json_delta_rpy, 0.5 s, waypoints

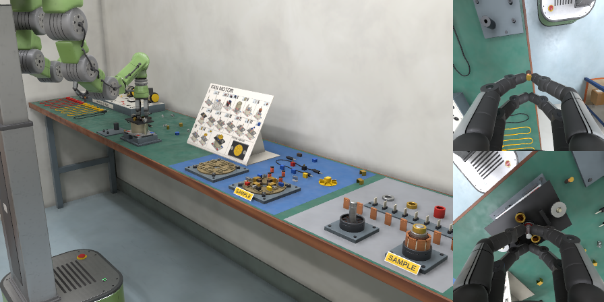R 491 71 119, -1 3 -100, 54 84 2, 5, tips 19 -10 144, 18 10 143, -18 7 146, -18 -6 145. L 368 460 177, 0 0 -100, -99 14 0, 4, tips 19 10 146, 18 -10 146, -18 -4 145, -18 6 145. Base. Camera -548 -1906 641, 58 75 -30, 79 -62 -2

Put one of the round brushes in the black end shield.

{"right": {"position": {"x": -0.7, "y": -1.5, "z": -4.3}, "rotation": {"roll": -1.7, "pitch": 0.0, "yaw": 0.0}, "grip": 0.02, "thumb": {"thumb_x": 0.0, "thumb_y": 1.0, "thumb_z": 0.5}, "index": {"index_x": 0.0, "index_y": -2.0, "index_z": 1.1}, "middle": {"middle_x": 0.0, "middle_y": -1.0, "middle_z": 0.0}, "ring": {"ring_x": 0.0, "ring_y": 1.0, "ring_z": 0.0}}, "left": {"position": {"x": 4.0, "y": 1.2, "z": -1.8}, "rotation": {"roll": -0.1, "pitch": 0.3, "yaw": 0.0}, "grip": 0.00, "thumb": {"thumb_x": 0.0, "thumb_y": -13.5, "thumb_z": -6.0}, "index": {"index_x": 0.0, "index_y": 19.4, "index_z": -9.2}, "middle": {"middle_x": 0.0, "middle_y": 16.2, "middle_z": -8.2}, "ring": {"ring_x": 0.0, "ring_y": -16.8, "ring_z": -8.6}}, "base": {"forward": 0.0, "left": 0.1, "turn_left": 0.0}}
